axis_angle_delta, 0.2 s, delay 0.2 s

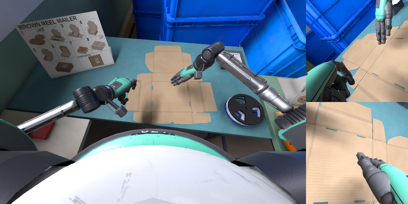R 414 -192 111, -20 -34 -92, 47 79 -40, 28, tips 55 104 74, 26 140 101, 4 153 102, -18 145 97, -40 123 85. L 337 104 159, 17 -13 -98, -85 48 -21, 29, tips 16 -16 109, 16 -77 108, 6 -43 74, -10 -40 66, -21 -39 59. Base. Head 0 63. Camera 69 0 627, 44 0 -90, 0 -100 0

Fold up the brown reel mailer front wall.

right position: -0.1 0.1 -1.0; rotation: -0.01 0.09 1.00 2.5; gripper: 2.8; thumb: 0.0 0.0 0.0; index: 0.1 0.2 -0.3; middle: 0.0 0.0 0.0; ring: 0.0 -0.1 0.1; little: 0.0 0.0 0.0
left position: -9.4 -3.6 -4.5; rotation: -0.20 -0.35 -0.92 11.8; gripper: 3.0; thumb: 0.0 0.1 -0.3; index: 0.0 -0.2 -0.1; middle: 0.0 0.0 0.0; ring: 0.0 0.0 0.0; little: 0.0 0.0 0.0
base: 0.0 0.0 0.0
